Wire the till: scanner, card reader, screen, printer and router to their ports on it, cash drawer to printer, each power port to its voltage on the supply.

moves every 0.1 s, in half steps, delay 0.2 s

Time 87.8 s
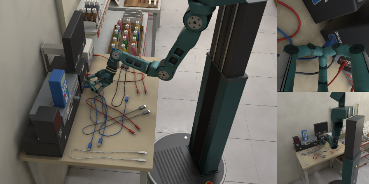C543 R440795574426567509473459587001t500494638i507504635m490506638e539753561

R478496504t500520482i483490483m524486477
R474494504t500522480i481489480m525485474
R472494505
R470494506
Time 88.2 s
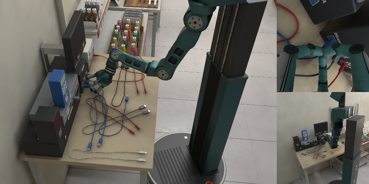C543 R439795574427567509473459587001t500494638i507504635m490506638e537753561

R470494506
R472494505
R474494504
R475494503
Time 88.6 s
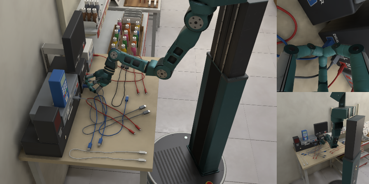C543 R437795574427568509473460587000t500494638i507504635m490506637e536752562

R484496502
R494498500
R500500500
R504500500
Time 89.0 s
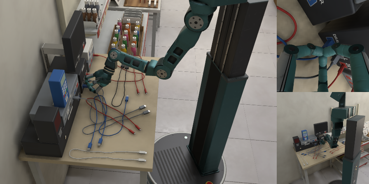C543 R437795574427568509473459587000t500494638i507504635m490506637e536752562

R502500499
Rt500521482i483490482m524486476
R500500500t500519484i484491484m522487479
Rt500516488i489493489m518489485
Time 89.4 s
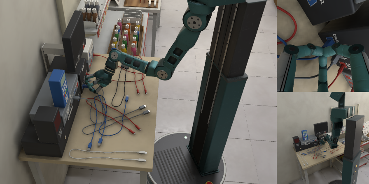C543 R437795574426567509474459587000t500494638i507504635m490506638e537753561

Rt500513491i492496493m514492489
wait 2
Rt500507493i496498495m510494492
R502500499t500496496i503502499m501499496
Rt500488498i508505501m495503498
Rt500488499m493504499
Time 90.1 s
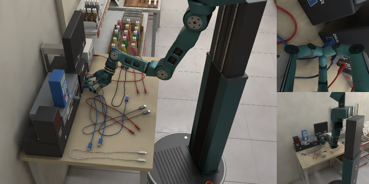C543 R437795574426567509474459587001t500494639i507504635m490506638e537753561

Rt500490500m493504500
Rt500497500m495503501
hold
Rt500501500
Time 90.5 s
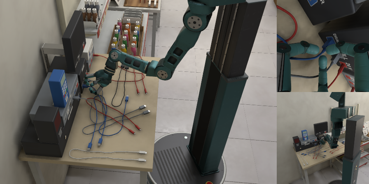C543 R438795574426567509474459587018t500482637i515508636m485509636e537753561

R501500502
R503500501
R504500500
R506498500m500500501
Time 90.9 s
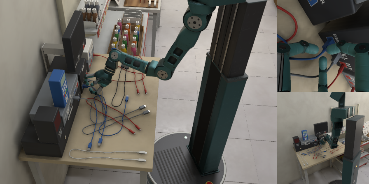C543 R438795574426567509474459587021t500481636i515509636m483510636e537753561

R508494499
R510488498m501500500
R519476499
R529466497t500502500i499500500m502499499
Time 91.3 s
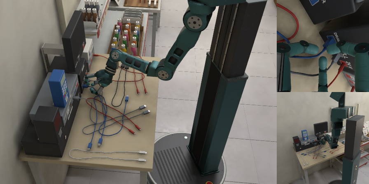C543 R439795574426567509474459587021t500481636i515509636m483510637e538753561

R536466492500506496500t500503498i496498497m505497497
R539470489501514491500t500501500i499500500m502499500
R541478484501524487500t500503498i496497497m504497497
R544482480502530484500t500500501i501501501m499500501
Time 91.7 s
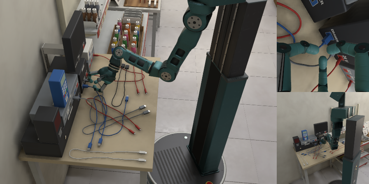C543 R444789573427568510475459588017t500483636i514508636m485509636e543754560

R549488476501538480500t500499501
R550490475499544481500i502501502
R554494474497550482500
R556496473496556484500
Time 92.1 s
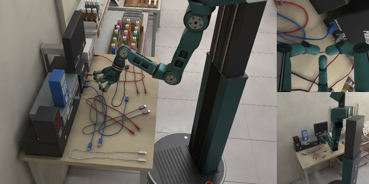C543 R454785570439575525489460591015t500484636i513508635m486508636e548756556

R557500471497560486500
R558502468496564489500
R558506468493566494500
R556508469492566497500
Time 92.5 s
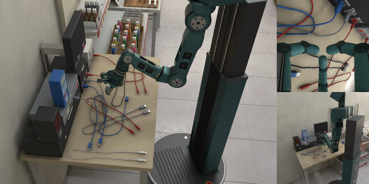C543 R466785565461582543520462590017t500483636i514508636m486508636e552757552

R554510468492562501500
R550512469493560503500
R545516471493556505500
R538518472494552507500
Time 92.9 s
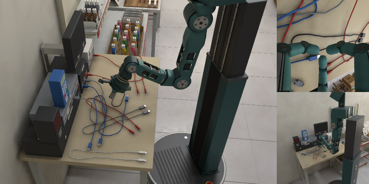C543 R478786558485585551557465574017t500483636i514508636m486508636e557757550

R533520474495544509500
R529520475495536509500
R522518480497528508500
R514514486498520505500
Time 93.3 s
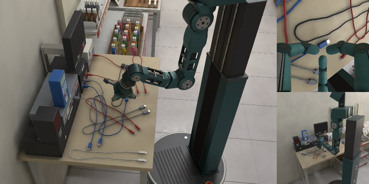C543 R487790552500586550582471550017t500483636i514508636m486508636e560758550

R508510493499512503500
hold
hold
hold
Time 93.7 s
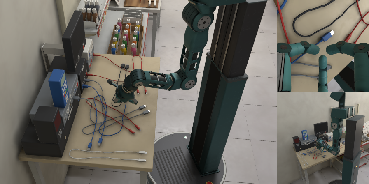C543 R490793549504587549590476537017t500483636i514508636m486508636e562758550

R499516518500502500500
R496532532500504500500
R496542532500504500500
R495540519500504500500
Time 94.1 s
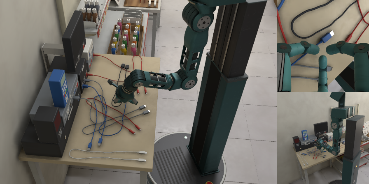C543 R490795551504587549590476535017t500483636i514508636m486508636e563758550

R499538509
R501532502
R500524500
R502520499t500502501i498499501m502499501
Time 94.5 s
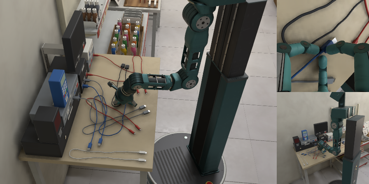C543 R489803555506587549591475533016t500483636i514508636m486508636e564758551

R502522499t500504501i496498501m503498501
Rt500504501
Rt500504501m504498501
Rt500504501m504498501
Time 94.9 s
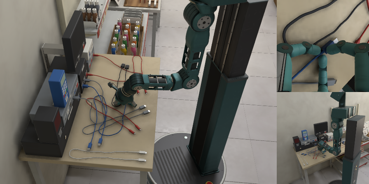C543 R489803555505587548591477534013t500487636i515509636m488507636e564758551

Rt500504500m504498500
Rt500502500i500500501m499500500
Rt500503498i495497498m505497497
hold
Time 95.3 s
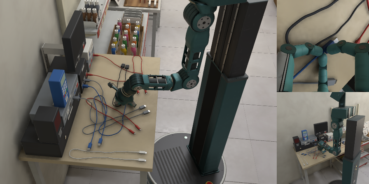C543 R489803555505587549591476534009t500491636i516509636m491505636e564758551

R503518501m505497497
R501516502
R501514502
R501512502
R503508501
R503502501t500504497i495497498m506496496
R503494501
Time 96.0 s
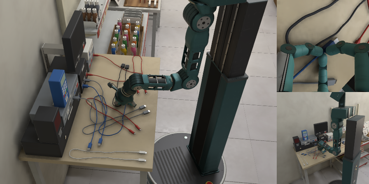C543 R489803555505588548591476534007t500491636i514508634m491505636e564758551

R503482501i495497498m508496495
R501470502t500505496i496498498m508495494
R500466500t500506496i497498499m509495494
R500478500t500507495i497498499m510494493
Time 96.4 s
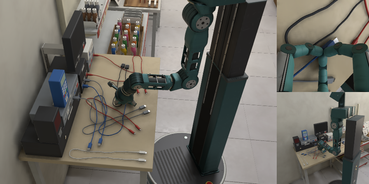C543 R489801555506587548591476533003t500491636i509505632m491505636e565758551

Rt500508495i497498499
Ri496498498m511493491
Rt500509494m512493491
R500498500t500510493i495497497m513492490
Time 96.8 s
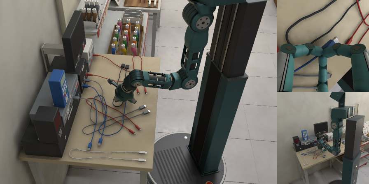C543 R489797555506587548591476533002t500491636i507504632m491505637e564758551

R494490500499492498500i494497496m514492489
R488480503499484496500t500511492i494496495m515492488
R480472504499474496500t500512492i493496495
R475466503498466494500t500512491i493496494m516491487
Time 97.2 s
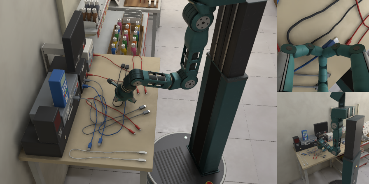C543 R489796555505587548590475537001t500491637i507504632m491505637e563758551

R471464503498456494500t500513491i492495494m517490486
R465464503498446494500t500513490i491495493m518490485
R457470500501438497500t500514489i491495492m518490484
R452474498504432499500t500515489i490494491m519489483
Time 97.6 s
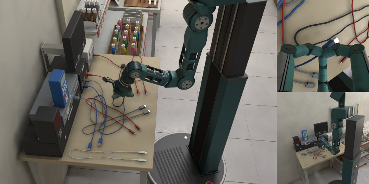C543 R483789556495588547576473560001t500491637i506504633m491505637e560758550

R446484494504428499500t500515488
R442494491503426501500t500516488i489494490m520488482
R439504488501426504500t500516487i488493489m521488481
R436512487501428504500
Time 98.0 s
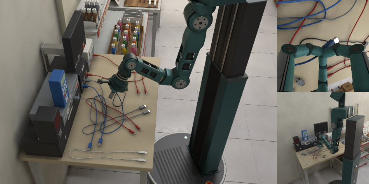C543 R472785555474587541538470587000t500491637i506504633m491505637e554757550

R436520487500434504500t500517486i487493488m522487479
R439526488498440505500
R443530493498450505500t500518485i486492487m523487478
R446530494496458506500t500517486i487493488m522488479
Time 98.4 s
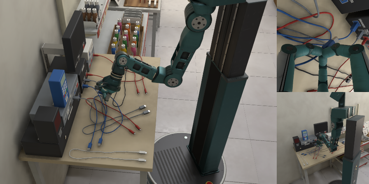C543 R459788552455586524493470595000t500492637i506503633m492505638e546756552

R450528494496466506500t500518485i486492487m523487478
R454522497497474503500t500520483i485491484m524486475
R457512500t500517487i488493489m521488480
R460504501m521488481
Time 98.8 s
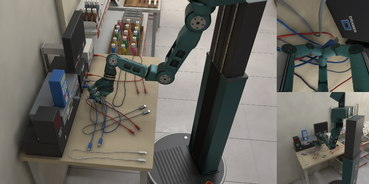C543 R448794550448585508468472590000t500492637i506503633m492505638e537753554

R477500501t500516488i489494490m520489482
R492500501
hold
hold
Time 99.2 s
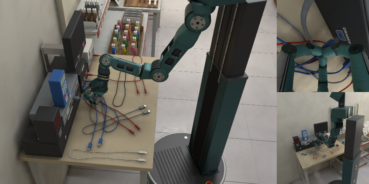C543 R441795550447585506465472589000t500492638i506503633m492505638e530750555

R494498500499498503500
R487498501
R486498501
R489498500
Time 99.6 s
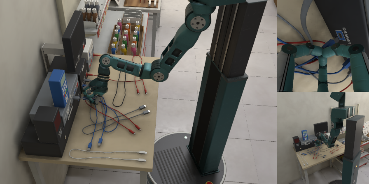C543 R440795550446584505464472589000t500492638i506503633m492505638e530750555

R493500499
R495500498
R494498500
R494498500
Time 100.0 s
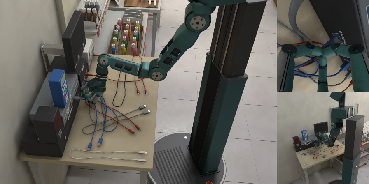C543 R438795550446584505464472589000t500492638i506503633m492505638e528749556

Rt500517486i488493488m521488480
R494498500t500518485i486492486m523487477
Rt500520483i484491484m525486475
Rt500521482i483490483m526485473
R494498500499500503500
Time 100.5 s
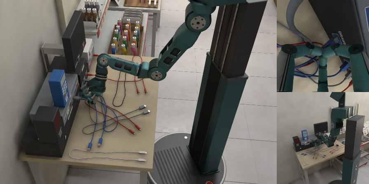C543 R438794550447584505464472589000t500492638i506503633m492505638e527749556

R494498500499500509500
R494500500502500516500i483490482
R496498500502500521500
R496496500502502521500
R494496500502502521500
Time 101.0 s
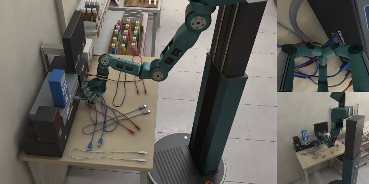C543 R438794550443582505465470589000t500492638i506503634m492505638e530750555

R494496500502500521500
R494496500502500521500
R494496500502500521500
R489498500
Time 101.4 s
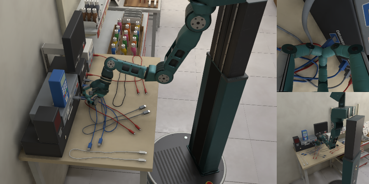C543 R438794550432573506470465589000t500492638i505503634m492505638e537753555

R486498501
R477496503
R471494503
R467492503
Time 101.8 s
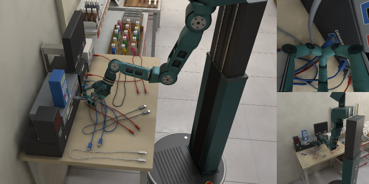C543 R438794550427568507473462588000t500492638i505503634m491505638e540754554

R462490502
R458488502
R456488503
R453488502
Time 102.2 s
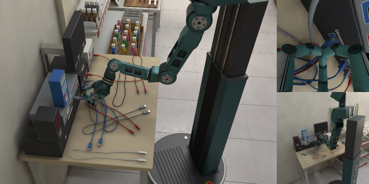C543 R438794551428569507473462589000t500491637i505503634m491505637e539754554

R453490502
hold
R455492501
R463494500
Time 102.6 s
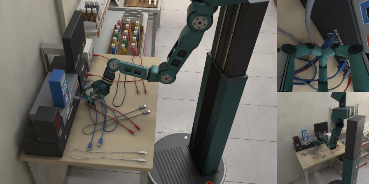C543 R437794551428569506472463588000t500491637i505503633m491505637e538753555

R473496498
R479498496
R481500497
hold
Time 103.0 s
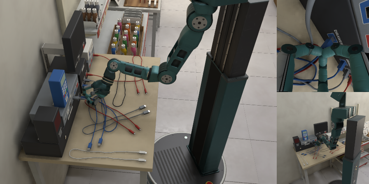C543 R437794551427568507473462588000t500491637i505503633m491505637e539754554

hold
R478492500
hold
hold
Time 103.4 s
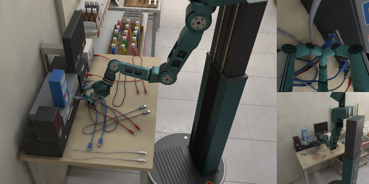C543 R437795550427568507473462588000t500491637i505503633m491505637e540754554

hold
R478492500504500505500
R478492500506500504500
R477492501
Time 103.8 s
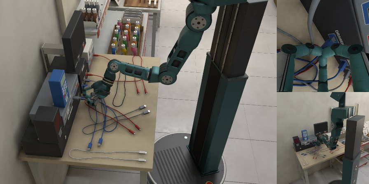C543 R437795550427568507473462588000t500491637i505503633m491505637e539754554

R473492502
R468492502
R462492502
R458490502
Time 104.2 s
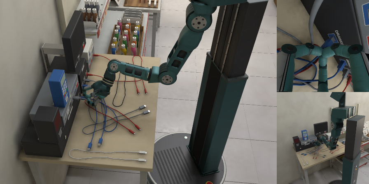C543 R437794551427568508473460588000t500491637i505503633m491505637e539754554

R454488503
R451488502
R449490503
R447490502
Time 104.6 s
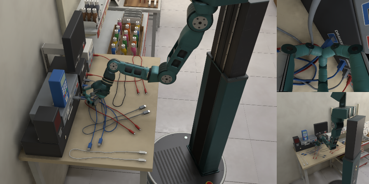C543 R437794551428569508472460588000t500491637i505503633m491505637e538753554

hold
hold
hold
R446490500
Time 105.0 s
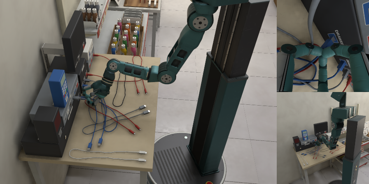C543 R437795551428569508472461587000t500491637i505503633m491505637e537753554

R446492500
hold
R447492502
R446490504
R446488504
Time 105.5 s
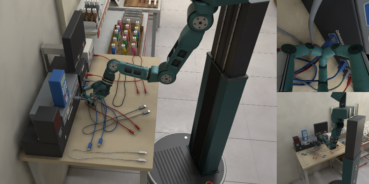C543 R437795551428569508472461587000t500491637i505503633m491505637e537753554

hold
R449488501
R460490501
R471492499
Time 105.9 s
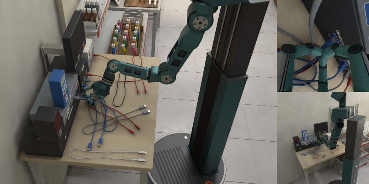C543 R437795551428569508472461587000t500491637i505503633m491505637e537753554

R476494499
R478496498
R478494500
hold
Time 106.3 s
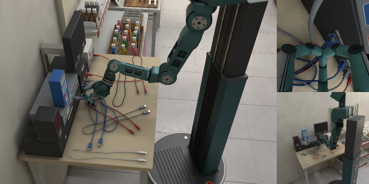C543 R437795551427568508473460587000t500491637i505503633m491505637e539754554

hold
R478494500
hold
R478492500
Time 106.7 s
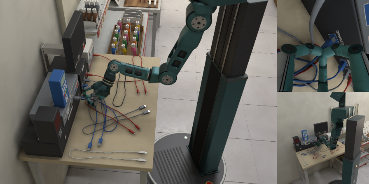C543 R437795550427568508473460588000t500491637i505503633m491505637e539754554

R477490503
R475490503
R471490503
R466492501
R460490503
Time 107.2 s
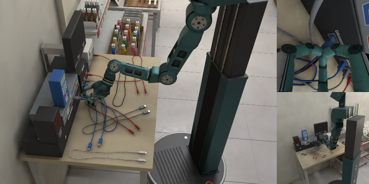C543 R437795551427568508473460588000t500491637i505503633m491505637e539754554

R456490503
R451488502
R447488502
R445486503
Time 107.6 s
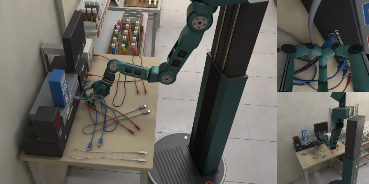C543 R437795551428569508472460587000t500491637i505503633m491505637e538753554

R443486503
R441488504
hold
R487510501499500498500
